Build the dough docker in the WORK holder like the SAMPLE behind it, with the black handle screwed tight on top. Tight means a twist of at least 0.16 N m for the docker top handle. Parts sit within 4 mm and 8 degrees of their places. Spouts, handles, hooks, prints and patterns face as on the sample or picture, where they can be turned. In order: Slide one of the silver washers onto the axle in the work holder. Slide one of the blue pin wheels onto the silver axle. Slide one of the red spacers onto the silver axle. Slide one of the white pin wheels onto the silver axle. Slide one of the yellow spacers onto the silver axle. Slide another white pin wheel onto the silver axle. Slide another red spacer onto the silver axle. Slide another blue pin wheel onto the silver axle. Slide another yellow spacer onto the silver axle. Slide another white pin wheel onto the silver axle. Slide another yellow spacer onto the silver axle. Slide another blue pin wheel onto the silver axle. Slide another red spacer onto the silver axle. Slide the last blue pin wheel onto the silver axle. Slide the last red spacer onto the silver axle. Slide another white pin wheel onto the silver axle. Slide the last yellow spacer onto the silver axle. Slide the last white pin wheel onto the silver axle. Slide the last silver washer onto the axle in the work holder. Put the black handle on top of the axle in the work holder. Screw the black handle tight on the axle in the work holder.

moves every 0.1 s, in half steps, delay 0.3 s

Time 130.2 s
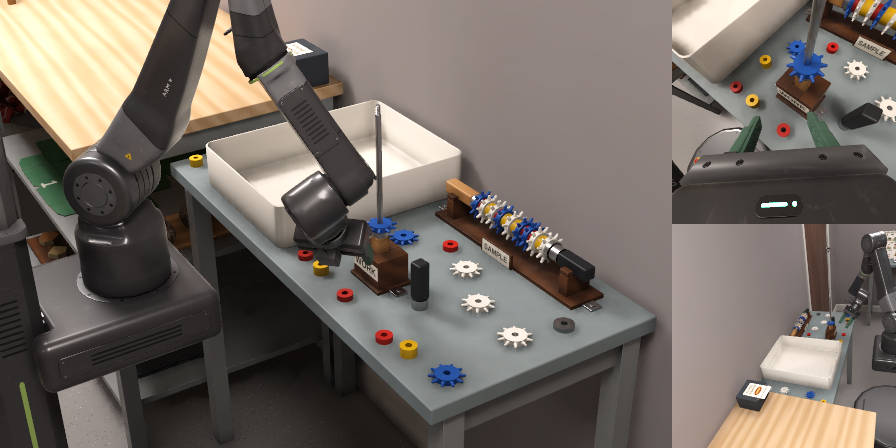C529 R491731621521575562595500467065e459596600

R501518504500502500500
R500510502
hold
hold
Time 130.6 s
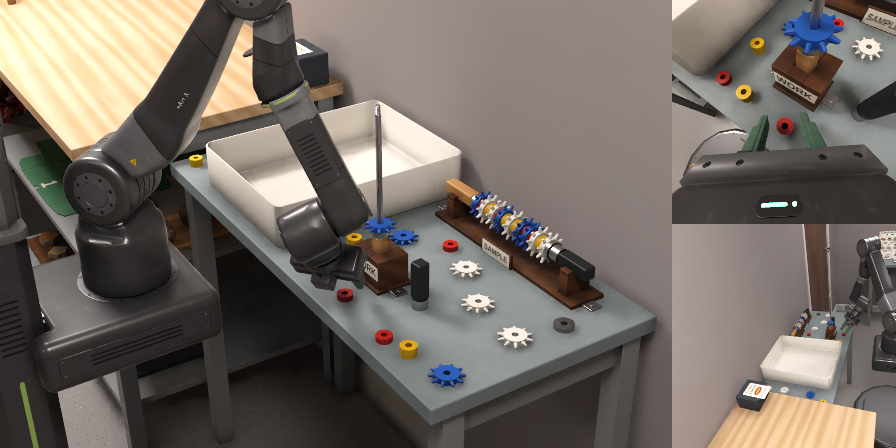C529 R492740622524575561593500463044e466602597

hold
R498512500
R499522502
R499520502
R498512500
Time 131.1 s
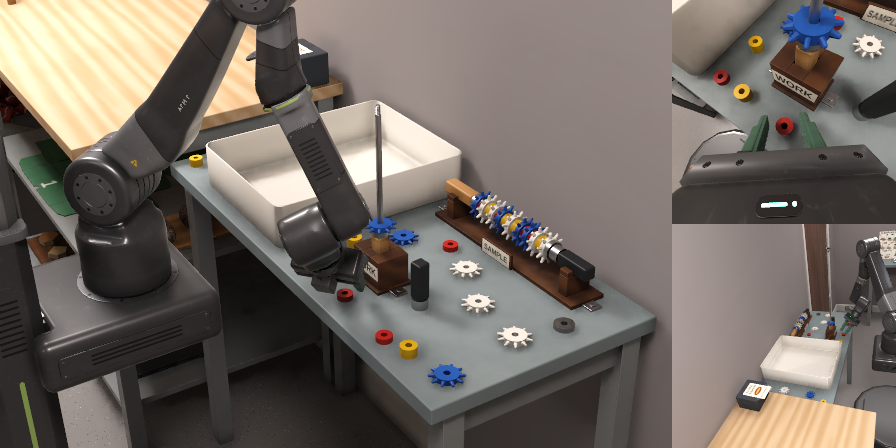C529 R492740622524575561593500463044e468603597

hold
R498500500
R498500500500500498476
hold
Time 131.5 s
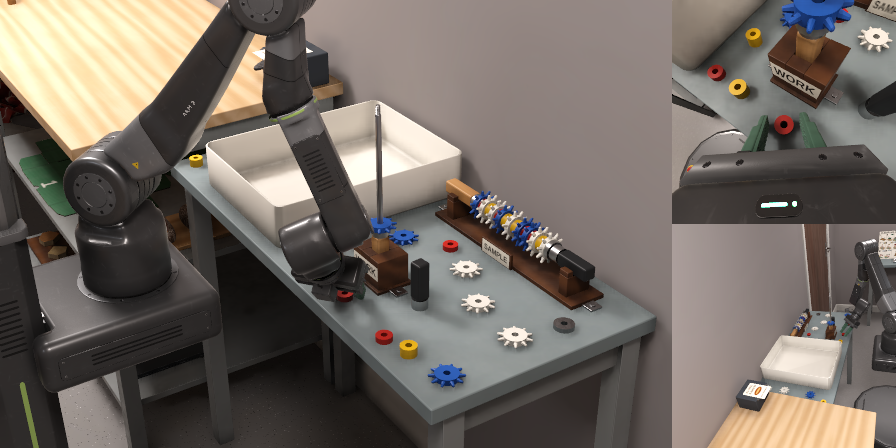C529 R492744622524576561593500463044e471606595

hold
R499498502
hold
hold
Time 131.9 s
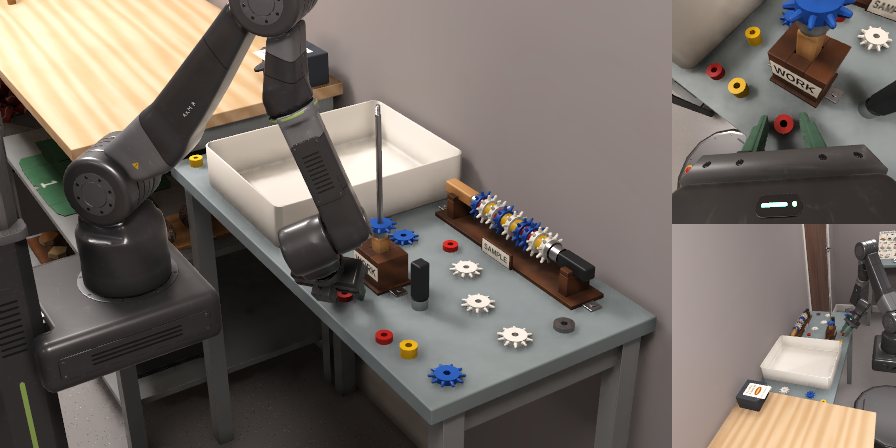C529 R491744622524575561593500463042e471606595

hold
hold
R498474500500500500490
R498444500
R498418500500502500500
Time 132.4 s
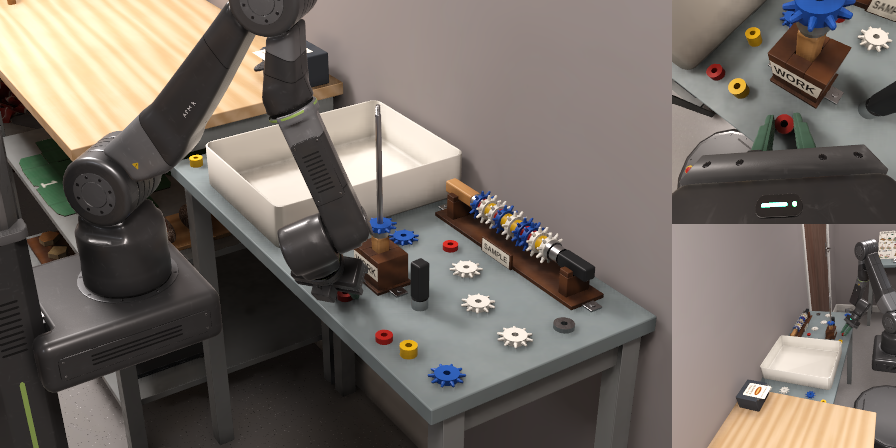C529 R492744622524575561593500463026e471606595

R496404501
R493396498500502500500
R493394496
R493396496500504500500
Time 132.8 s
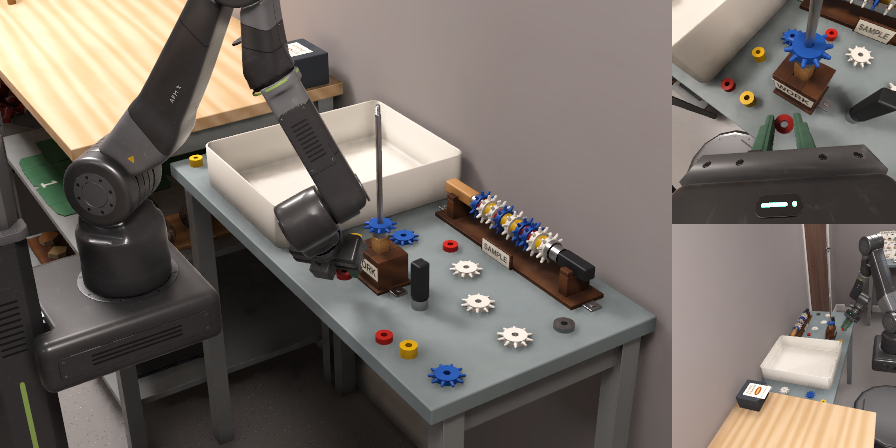C529 R491728622525575561593500462026e455593602

R496396499
R499396502502504500500
R501396504
R506396507500504500500
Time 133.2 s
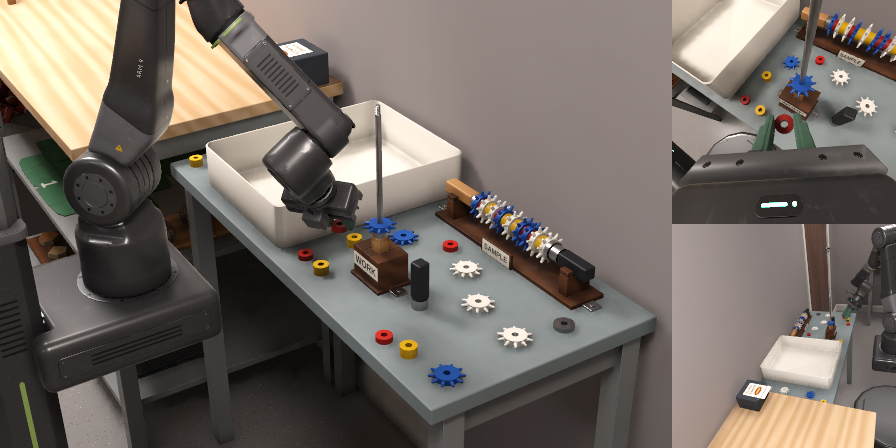C529 R490705621526576560592500460026e429581611

R509398512500504500500
R515400517502504500500
R522402521502506500500
R535410532500508500500
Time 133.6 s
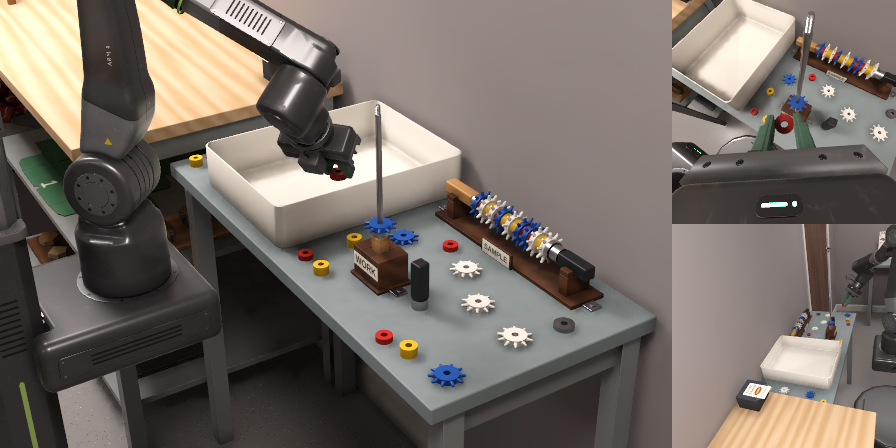C529 R491682623528576559590500457026e409577618

R546424542500508500500
R551454547500506500500
R550484545500506498500
R537504534
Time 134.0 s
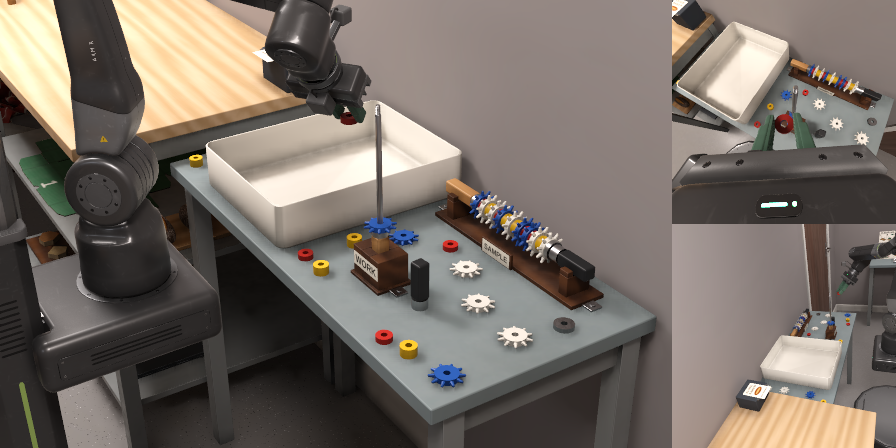C529 R498662629531576558588500452026e399577620

R521512519502502500500
R508510508502502500500
R503508503
hold
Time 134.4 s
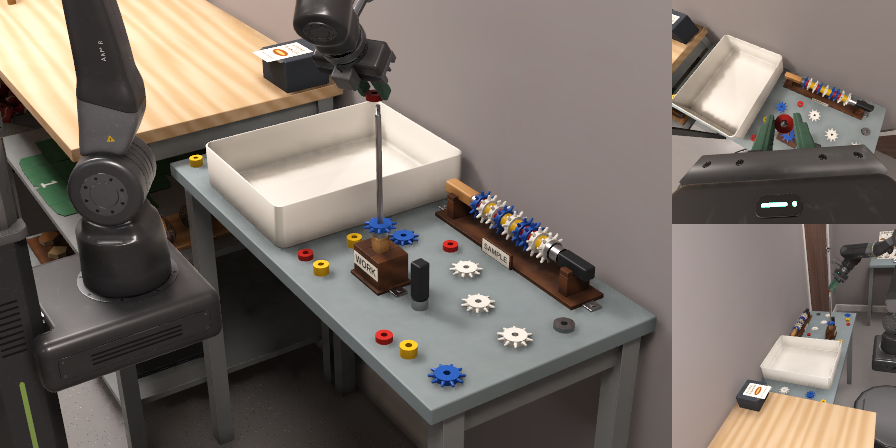C529 R507661636533576557587500450026e404577620

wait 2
R498500500
R498502500
R498504500
R498508500
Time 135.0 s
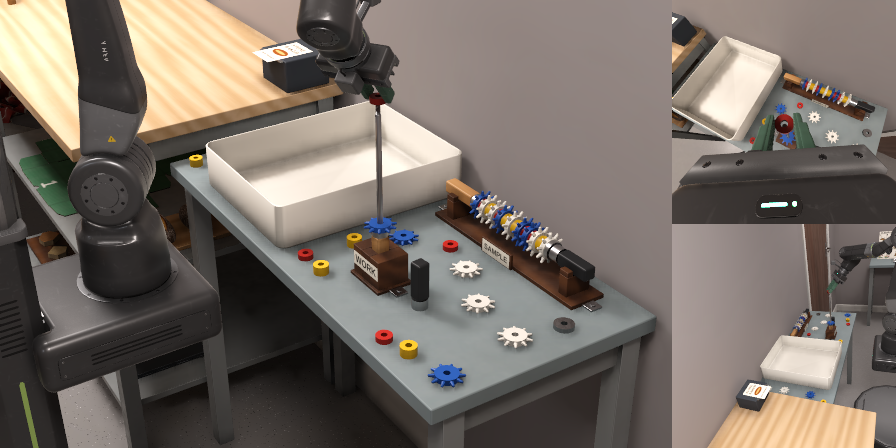C529 R507662637533575557586500449026e405577619

R498510500
R500510500
R500508500
R498508500
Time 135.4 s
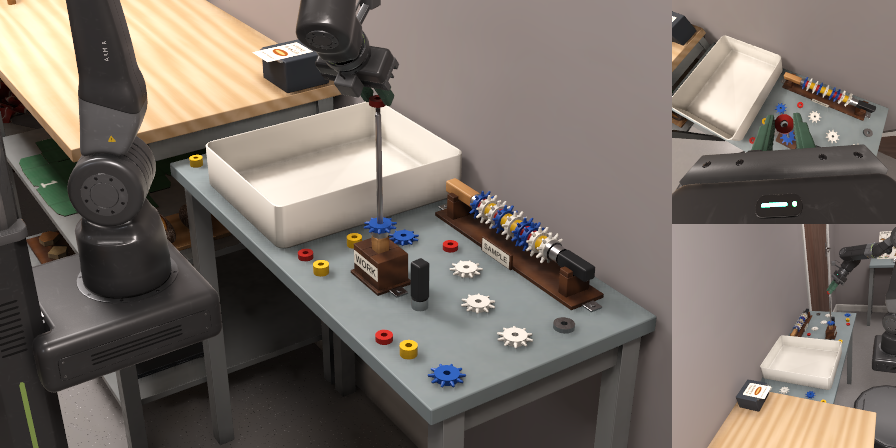C529 R507664637533575557586500449026e405577619

R498508500
R500510500
R500510500
R498508500
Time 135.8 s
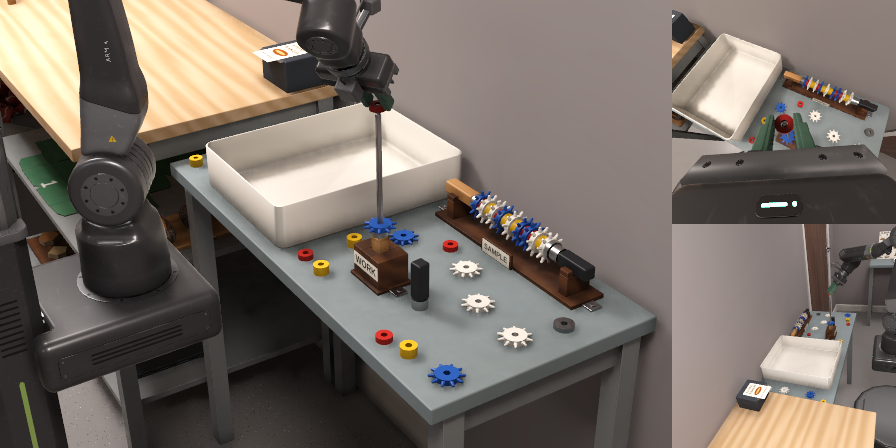C529 R507666637533575557586500450026e406577619

R498506500
hold
hold
hold
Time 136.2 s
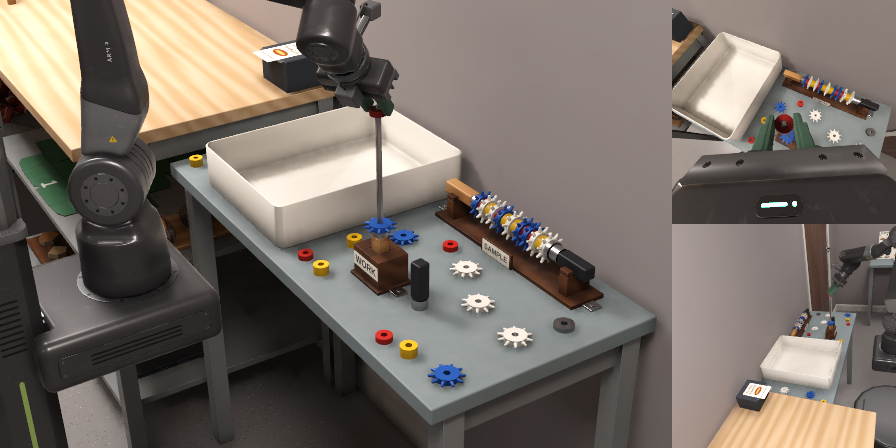C529 R507668637533575557586500449026e407577619

R498524500
R498550500
R500572502
R500586502
R500596500
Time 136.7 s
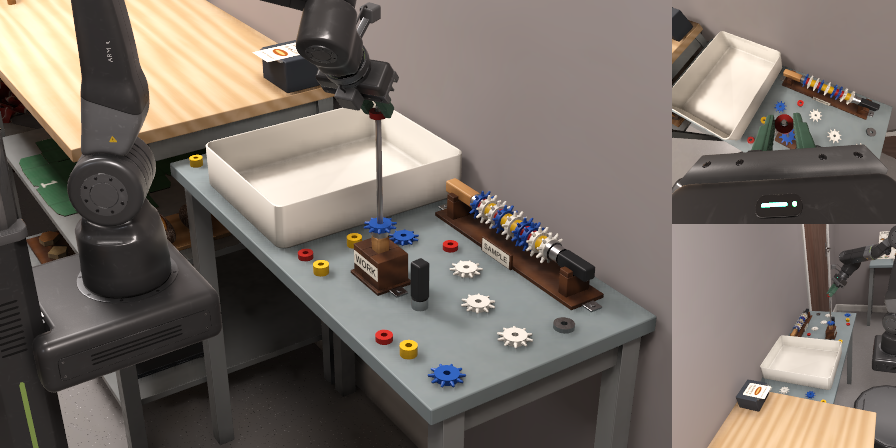C529 R507674637533575557586500450026e411578619

R500598498
R498596499
R498592500
R498582500
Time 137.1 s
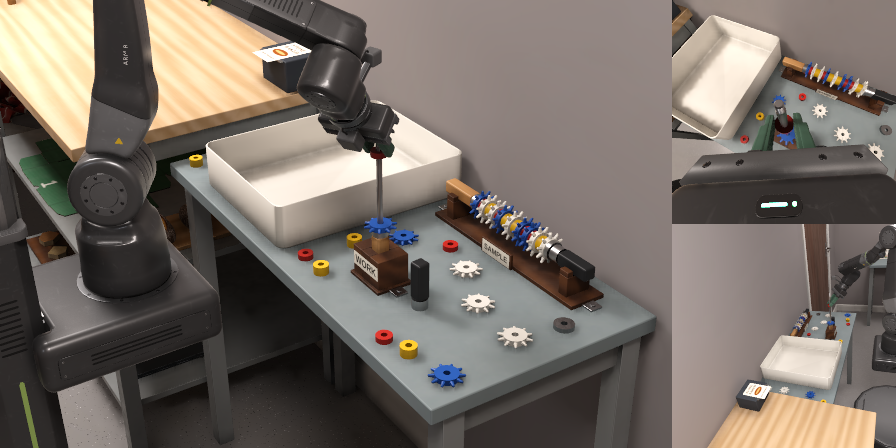C529 R507691637533575557586500450026e426580618

R498566500
R498544500
R498526500
R498514500
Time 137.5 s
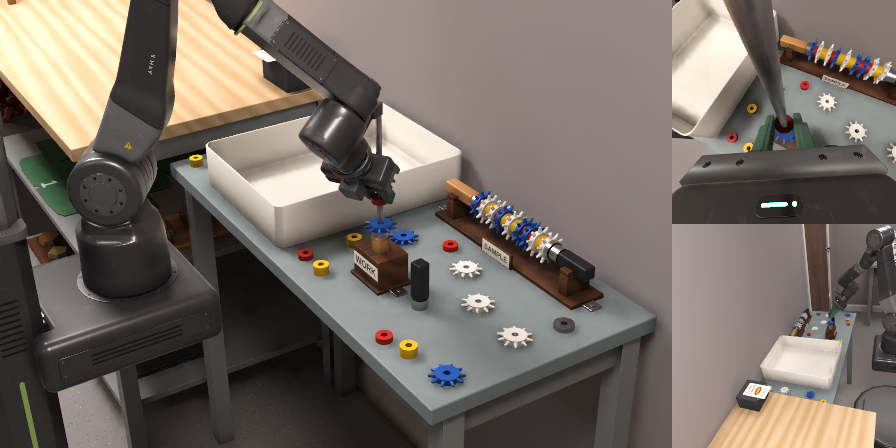C529 R507712637533575557586500450026e443586616

R498508500500500500516
hold
hold
hold
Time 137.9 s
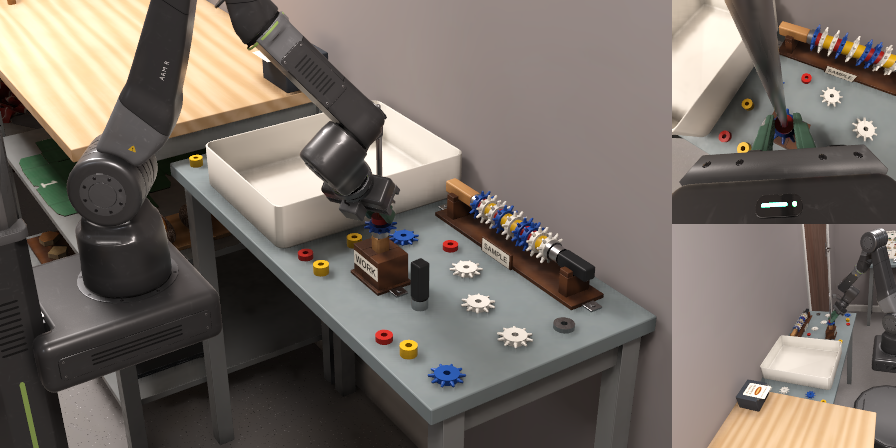C529 R507717637533575557586500450026e448588615

hold
hold
hold
hold
